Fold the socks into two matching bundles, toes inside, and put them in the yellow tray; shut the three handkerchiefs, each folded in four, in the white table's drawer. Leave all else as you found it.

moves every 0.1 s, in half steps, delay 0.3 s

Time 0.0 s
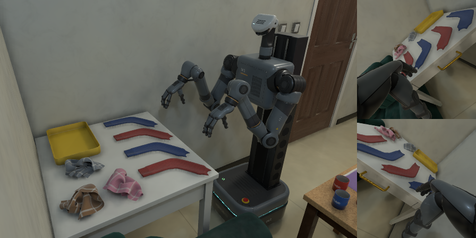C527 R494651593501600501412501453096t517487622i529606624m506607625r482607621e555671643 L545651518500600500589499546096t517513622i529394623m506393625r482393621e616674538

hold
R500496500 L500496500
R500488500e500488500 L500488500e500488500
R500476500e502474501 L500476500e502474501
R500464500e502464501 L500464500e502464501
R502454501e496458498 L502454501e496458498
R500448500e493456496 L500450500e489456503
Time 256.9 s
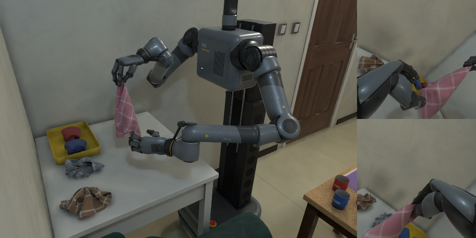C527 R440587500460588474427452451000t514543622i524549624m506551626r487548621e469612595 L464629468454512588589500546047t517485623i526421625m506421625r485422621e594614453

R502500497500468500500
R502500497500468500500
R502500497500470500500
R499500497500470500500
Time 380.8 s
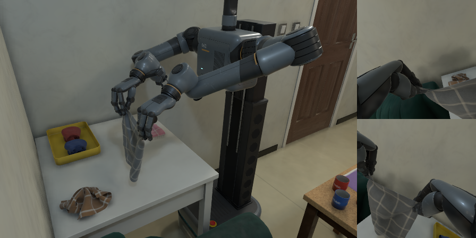C527 R448603466493593463425471440000t514544623i524550625m506552627r487548621e452585586 L473603424475595483557529577000t514458623i524451624m506450626r487452621e584536432

hold
R500500500
hold
hold
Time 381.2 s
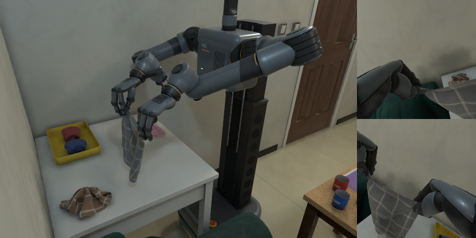C527 R448603466493593463425471440000t514544623i524550625m506552627r487548621e452585586 L473603424475595483557529577000t514458623i524451624m506450626r487452621e584536431

hold
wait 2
L500500500504494498500
L498498499508488495500
L497498498511480493500
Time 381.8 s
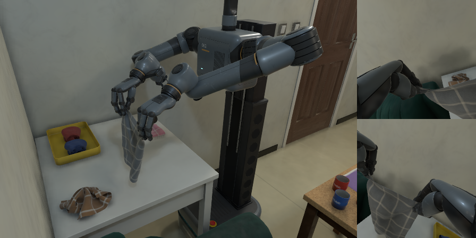C527 R448603466493593463425471440000t514544623i524550625m506552627r487548621e452585586 L473603424475595483557529577000t514458623i524451624m506450626r487452621e584536432

L497498501516474489500
L498498499517470487500
L498500499517470487500
L497498498517472487500
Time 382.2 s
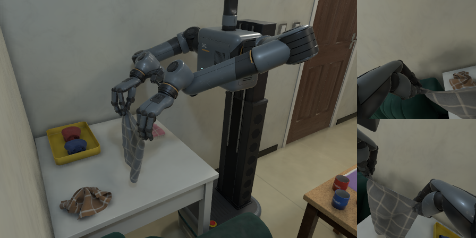C527 R448603466493593463425471440000t514544623i524550625m506552627r487548621e452585586 L473603424483598488547519586000t514458623i524451625m506450626r487452621e579534431

L498498499517472487500e461484506
L498498499517470487500
L498498499517470487500
L499500497517472487500
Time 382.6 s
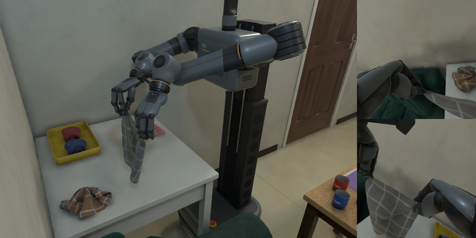C527 R448603466493593463425471440000t514544623i524550625m506552627r487548621e452585586 L473603424493600497530505595000t514458623i524451625m506450626r487452621e573532432

L498500496517472487500
L499500497518470490500
L499498497517470492500
L500498496519470493500
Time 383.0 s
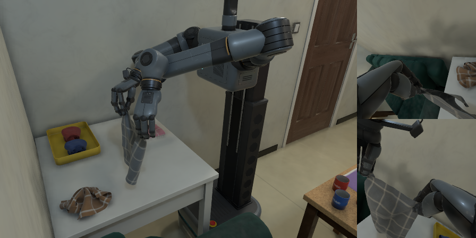C527 R448603466493593463425471440000t514544623i524550625m506552627r487548621e452585586 L473603423503599512505488599000t514458623i524450625m506450626r487452621e562530434

L501500498519470493500
L502502497518470494500e477498507
L502502497518470494500
L500500496518470494500
